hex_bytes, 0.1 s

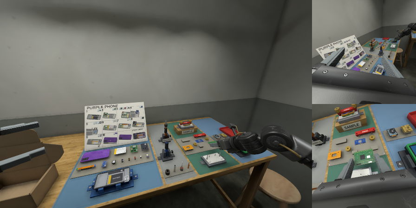R 371 429 528, -19 64 74, 97 0 25, 61. L -373 199 276, 64 7 76, 70 36 -62, 110. Base. Camera 509, 0 31 95, 100 0 0

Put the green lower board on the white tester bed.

78C77D780800800800899800800800800800800000800800800
